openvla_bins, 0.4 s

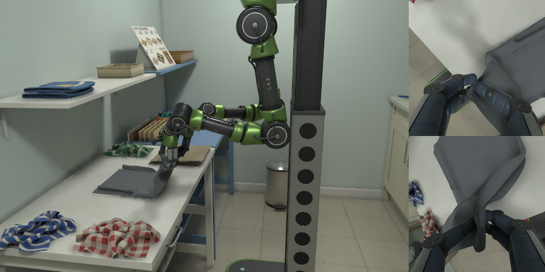R -128 77 1550, -39 92 -3, 62 29 73, 0, tips 0 -5 142, 12 11 145, -12 11 145. L -150 117 1412, -11 95 30, -59 -31 74, 0, tips 0 5 141, 12 -9 145, -12 -6 144. Base. Camera 1451, -3 -96 -28

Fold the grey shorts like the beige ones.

119 108 124 137 135 123 0 128 128 128 128 128 128 128 128 128 118 109 126 128 127 131 0 128 128 128 128 128 128 128 128 128 128 128 128
